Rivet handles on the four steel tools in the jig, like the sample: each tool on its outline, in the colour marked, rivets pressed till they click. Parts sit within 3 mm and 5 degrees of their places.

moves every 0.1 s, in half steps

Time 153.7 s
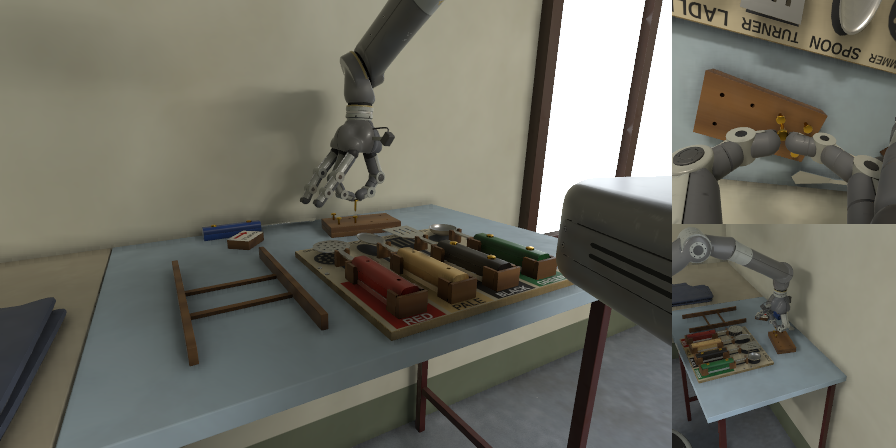C515 R509542456493600496419492441004t500484658i530617663m500512660r470612667e557433380

R526492403
R528492402
R528492402
R528492402e517442442
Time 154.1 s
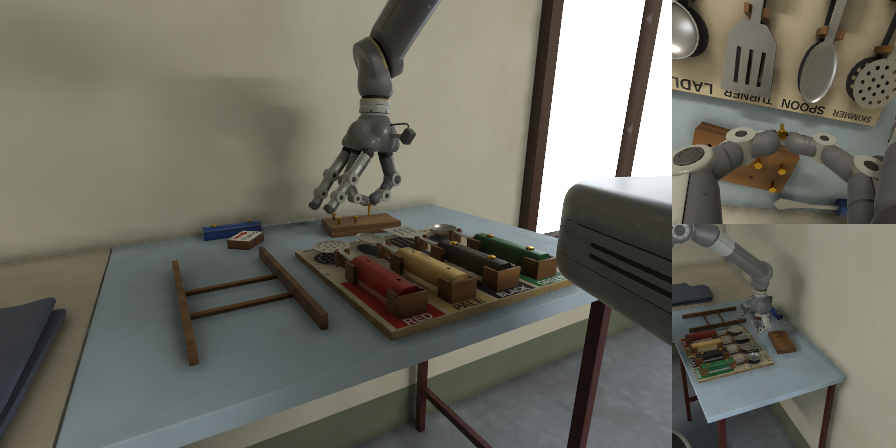C515 R515541434493600497419493441004t500484658i530617664m500512660r470611668e563416367

R528492402e515448439
R528492402
R528492402
R528492403
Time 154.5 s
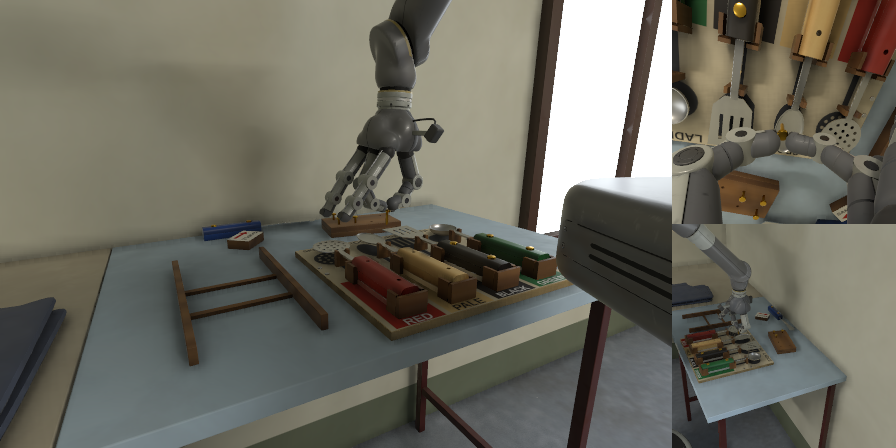C515 R521539412493600496419492441004t500484658i530617664m500512660r470611668e568405353

R528496403
R529498406
R522506423
R514516448
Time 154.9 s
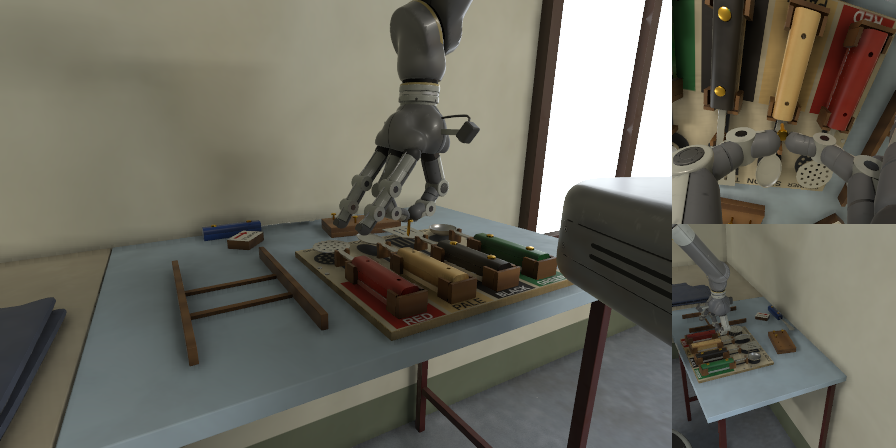C515 R527539392493600496420493441004t500484658i530617664m500512660r470611668e572398341

R508516475
R503508493
R501500498
hold
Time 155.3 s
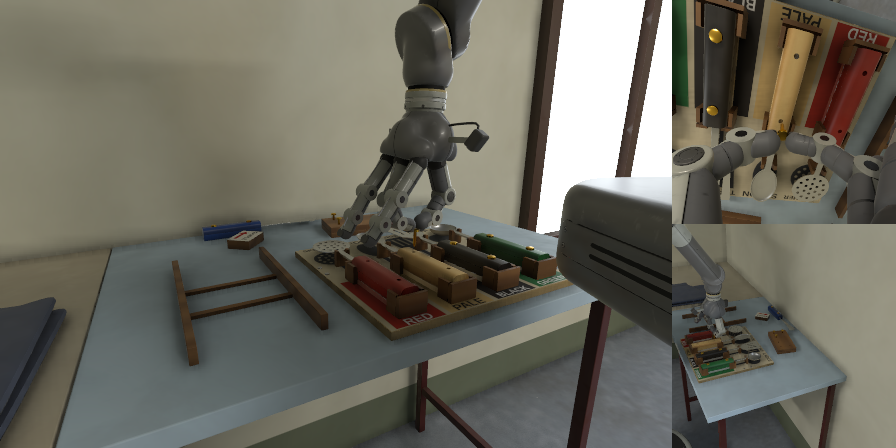C515 R528541389494600496419492441004t500484658i530617664m500512660r470611668e572398340

hold
R499504502
R499510502501500498500
R499512502
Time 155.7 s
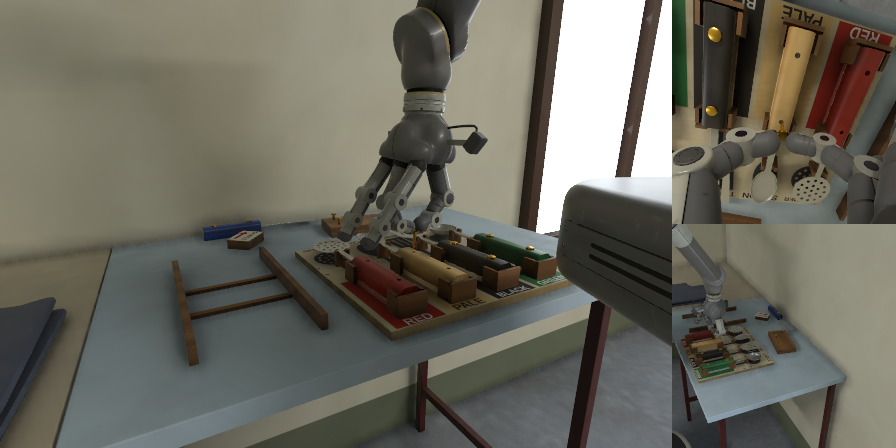C515 R528542389494600496419493441004t500484658i530617664m500512660r470611668e572398341

R499510502
R500510500
R500510500
R500508500
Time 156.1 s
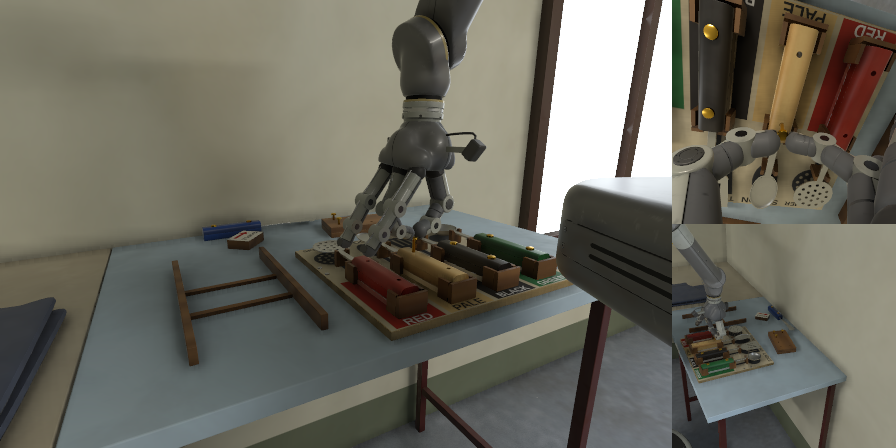C515 R528545389495600496419493441004t500484658i530617664m500512660r470611668e571399343

hold
hold
R500500500
R500504500
R500510500
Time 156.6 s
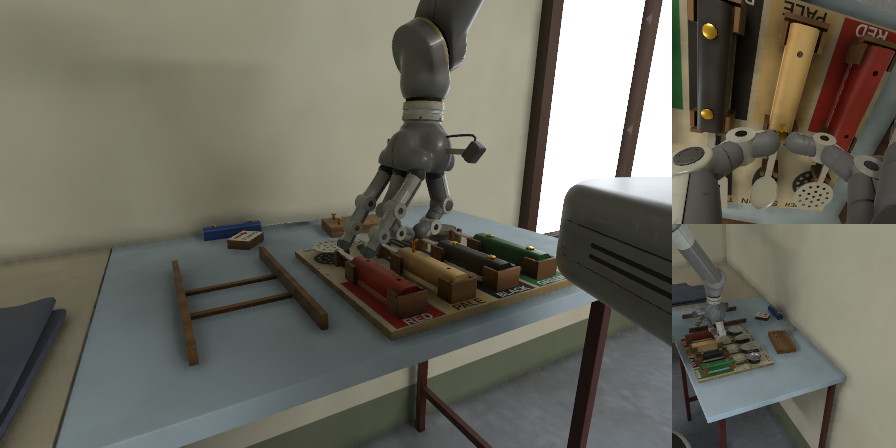C515 R528545389494600496419493441004t500484658i530617664m500512660r470611668e570399343

R500510500
R500508500t500502499m500497499
R501504498t500501500m500499500
Rt500499500m500501500
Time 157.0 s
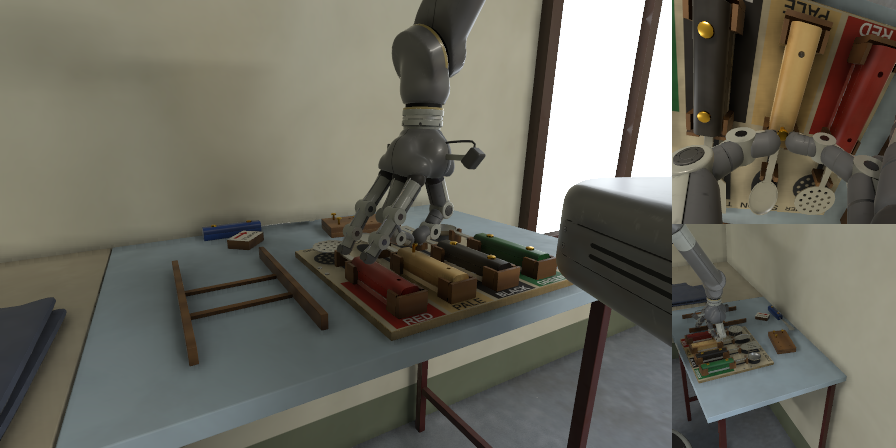C515 R528547389494600496419493441004t500484658i530617664m500512661r470611668e570400345

R500498500t500497500m500502500
R499494502t500496500m500504500
R497478507t500496500i500503497m500506500r500506495
R494464519i500505495r500510492
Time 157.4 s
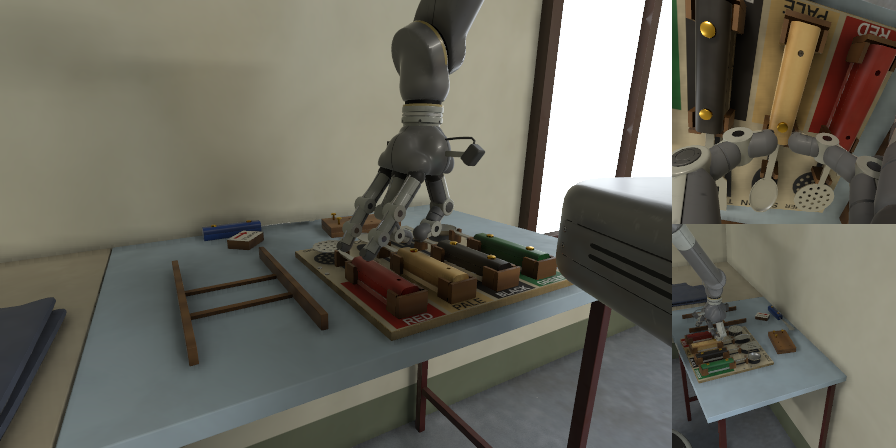C515 R527545390494600496419493441011t500481658i530617664m500515661r470611667e570399344

R486472551r500511491
R478490582i500509492r500508493
R474502597i500507494r500505496e474532554
R472506597i500507494r500503498
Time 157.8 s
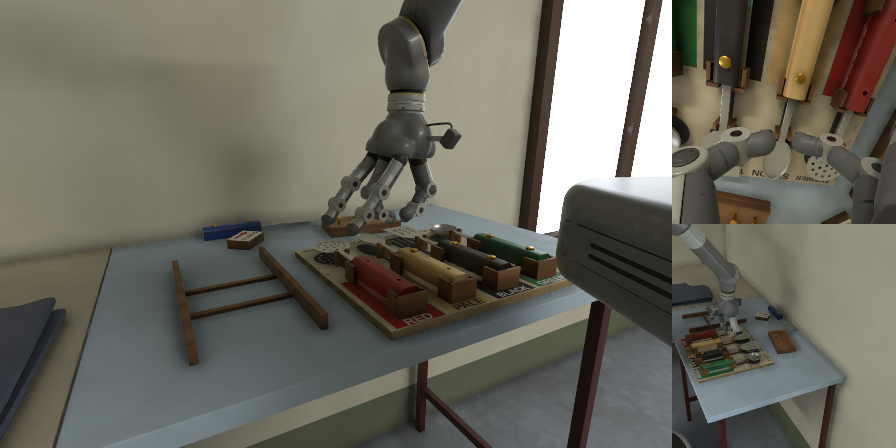C515 R523541406495600496419493441015t500480658i530620661m500518661r470623658e568403351

R471506594r500502499
R472508597i500504496
R474508597
R474508597501500503500
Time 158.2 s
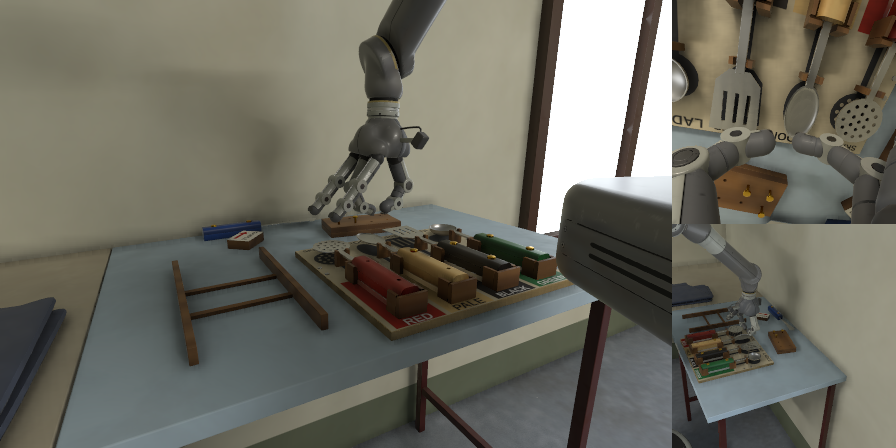C515 R517543427495600495419493441016t500479658i530622660m500518661r470625657e563414364

R472506597i500504496
R473508595
R474510593
R476514587
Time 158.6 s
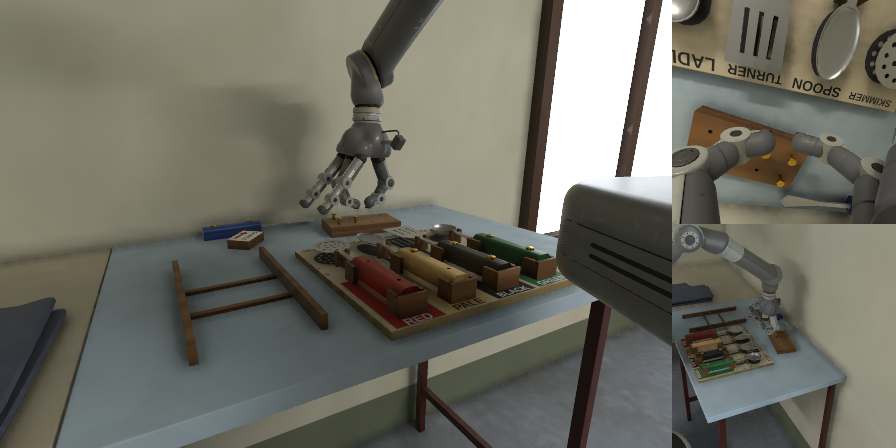C515 R511545448494600495420492441016t500479658i530621660m500518661r470625657e559428377

R482520566
R488524541
R495516517
R499504504
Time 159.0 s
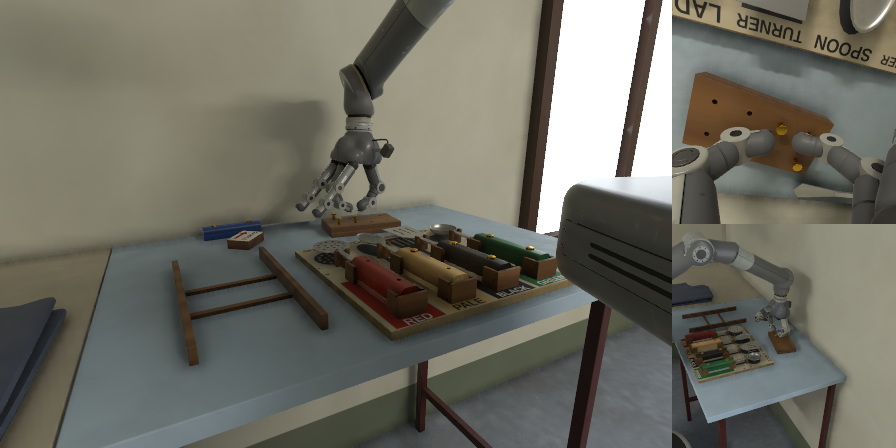C515 R508549458494600495420492441016t500479658i530621660m500518661r470625657e556439383

hold
hold
R500512500
R500522500
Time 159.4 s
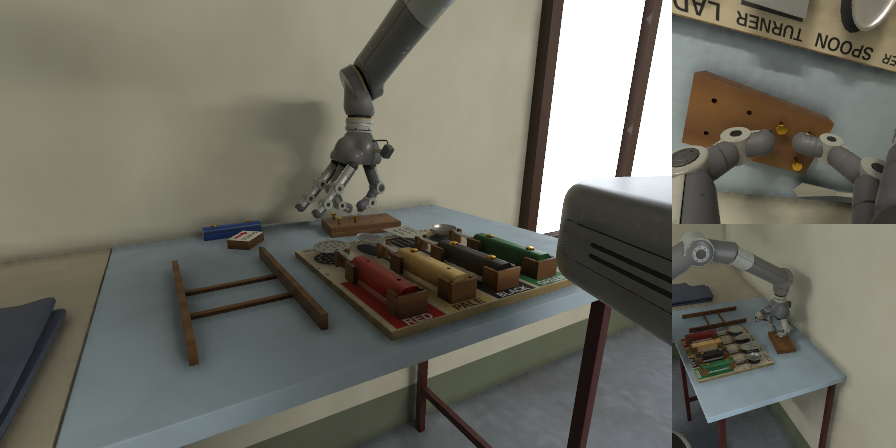C515 R508550458494600496420492441016t500479658i530621660m500518661r470625657e556439383

R501520498
R501508498
R500502500
hold
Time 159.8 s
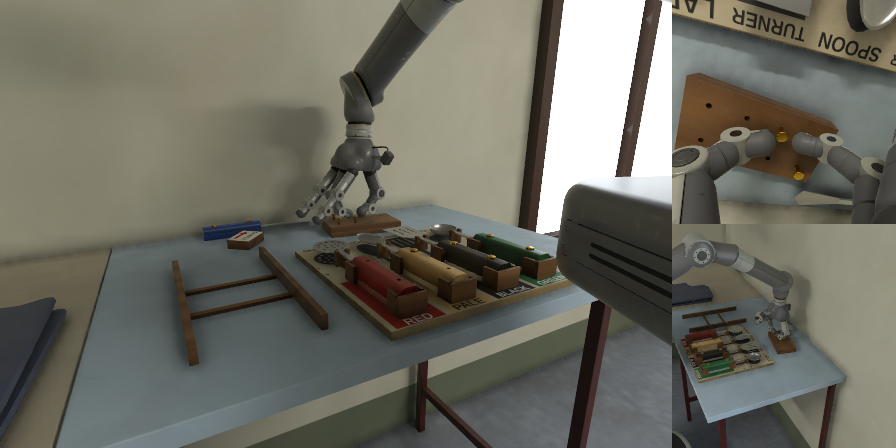C515 R508553458494600496420492441016t500479658i530621660m500518661r470625657e556440384

R500500500t500505500i500503497m500494500
hold
Rt500505500
Rt500504499m500494499
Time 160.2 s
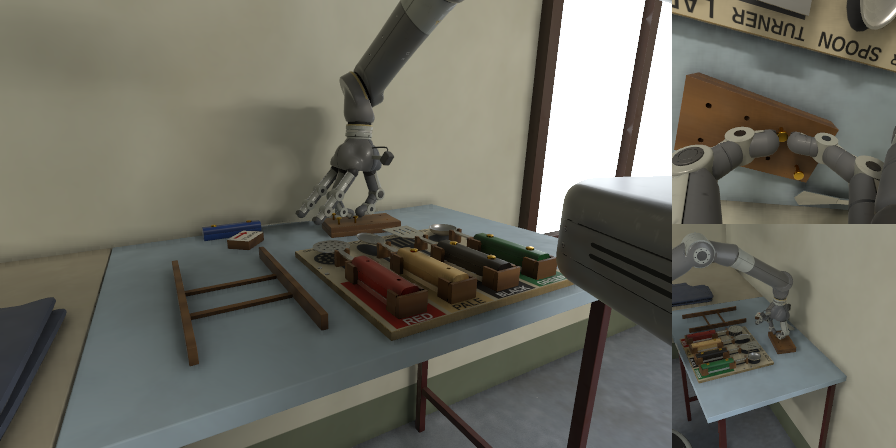C515 R508553458494600496420492441006t500483658i530621661m500513661r470625657e556440384

Rt500504500m500494500
Rt500499499m500499499
Rt500500498i500502498m500497497r500498502
Ri500499500r500495504
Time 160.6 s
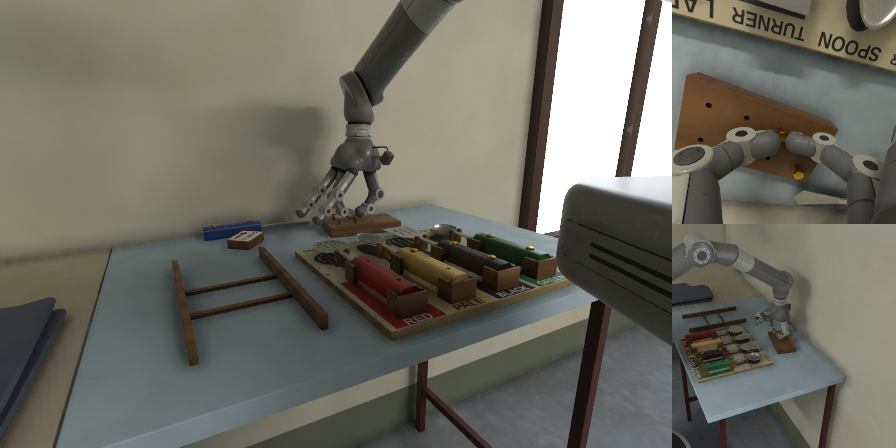C515 R508553458494600496420492441004t500484658i530620661m500512660r470624657e556440384

R500494500t500503499i500499501m500496498r500494505
R500484500i500499500
R501472498i500501499r500494504
R502462494r500494504
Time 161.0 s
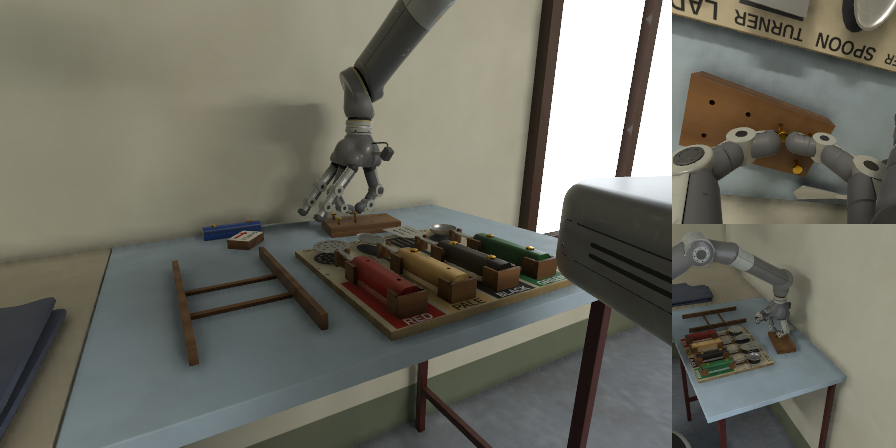C515 R508549458494600496420492441004t500484658i530617664m500512661r470618663e556438383

R510462474t500502499i500495503m500495498r500494504e504460474
R520470439
R526478413i500495503r500497502
R531486407
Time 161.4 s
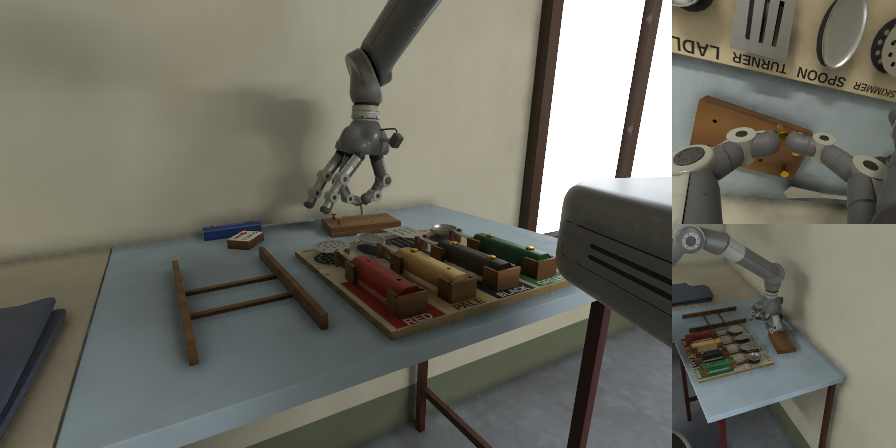C515 R511543446493600496420492441004t500484658i530612667m500512661r470612667e559425375

R531492405
R531494405
R531492405
R533492407i500499501m500495497
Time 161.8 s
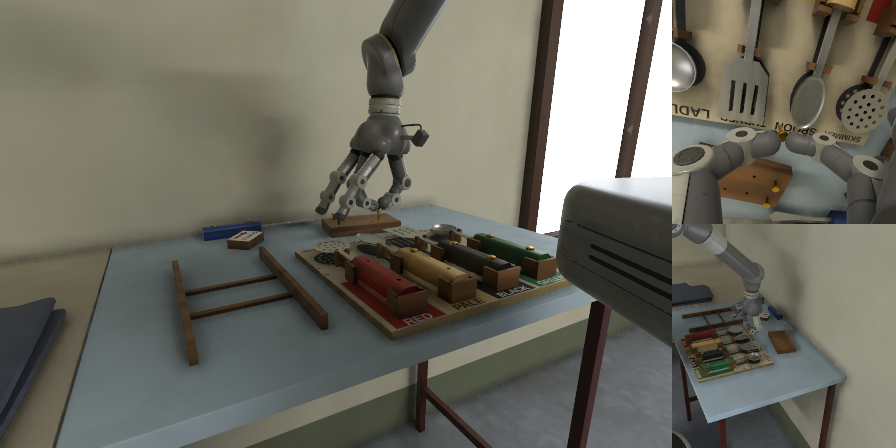C515 R519541425493600497420493441004t500484658i530611667m500512661r470611667e565412362

R531492407
R531494407
R531494405
R531492405
